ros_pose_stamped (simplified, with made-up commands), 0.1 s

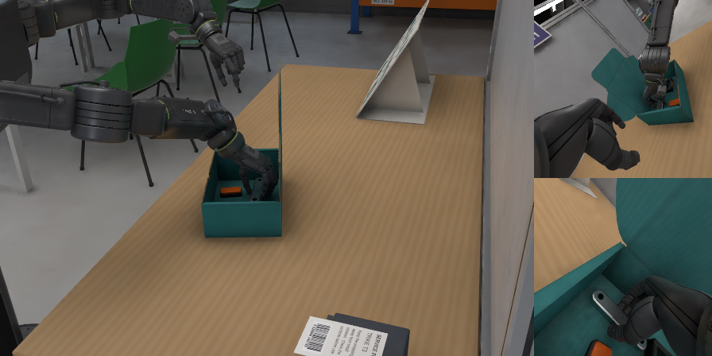R 615 48 16, 0 0 -100, 100 0 0, 24, tips 13 18 105, 16 55 106, 4 55 105, -10 53 102, -23 50 91. L 548 244 201, 20 -10 -97, -63 75 -21, 25, tips 13 -14 105, 12 -65 105, 5 -36 62, -8 -34 55, -18 -33 50. Base. Camera 686 -1084 664, -4 88 -48, 100 2 -4
right_pose: {position: {x: 0.6155, y: 0.0480, z: 0.0161}, orientation: {x: 0.707, y: 0.707, z: 0.000, w: 0.001}}
right_gripper: {position: 0.0237}
right_thumb: {thumb_x: 0.0131, thumb_y: 0.0185, thumb_z: 0.1050}
right_index: {index_x: 0.0158, index_y: 0.0550, index_z: 0.1061}
right_middle: {middle_x: 0.0036, middle_y: 0.0545, middle_z: 0.1054}
right_ring: {ring_x: -0.0102, ring_y: 0.0534, ring_z: 0.1019}
right_little: {little_x: -0.0231, little_y: 0.0501, little_z: 0.0914}
left_pose: {position: {x: 0.5477, y: 0.2439, z: 0.2010}, orientation: {x: -0.343, y: 0.933, z: -0.084, w: 0.076}}
left_gripper: {position: 0.0248}
left_thumb: {thumb_x: 0.0125, thumb_y: -0.0135, thumb_z: 0.1046}
left_index: {index_x: 0.0124, index_y: -0.0654, index_z: 0.1053}
left_middle: {middle_x: 0.0049, middle_y: -0.0365, middle_z: 0.0621}
left_ring: {ring_x: -0.0080, ring_y: -0.0340, ring_z: 0.0551}
left_little: {little_x: -0.0179, little_y: -0.0330, little_z: 0.0498}
base: {forward: 0.0000, left: 0.0000, turn_left: 0.000}

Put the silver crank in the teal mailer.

right_pose: {position: {x: 0.6154, y: 0.0480, z: 0.0160}, orientation: {x: 0.706, y: 0.708, z: 0.000, w: 0.002}}
right_gripper: {position: 0.0357}
right_thumb: {thumb_x: 0.0132, thumb_y: 0.0138, thumb_z: 0.1040}
right_index: {index_x: 0.0168, index_y: 0.0650, index_z: 0.1051}
right_middle: {middle_x: 0.0036, middle_y: 0.0615, middle_z: 0.1054}
right_ring: {ring_x: -0.0102, ring_y: 0.0624, ring_z: 0.1019}
right_little: {little_x: -0.0231, little_y: 0.0611, little_z: 0.0924}
left_pose: {position: {x: 0.5477, y: 0.2439, z: 0.2011}, orientation: {x: -0.343, y: 0.933, z: -0.084, w: 0.077}}
left_gripper: {position: 0.0244}
left_thumb: {thumb_x: 0.0125, thumb_y: -0.0139, thumb_z: 0.1045}
left_index: {index_x: 0.0124, index_y: -0.0651, index_z: 0.1053}
left_middle: {middle_x: 0.0049, middle_y: -0.0367, middle_z: 0.0619}
left_ring: {ring_x: -0.0080, ring_y: -0.0340, ring_z: 0.0552}
left_little: {little_x: -0.0177, little_y: -0.0330, little_z: 0.0499}
base: {forward: 0.0001, left: 0.0000, turn_left: 0.000}
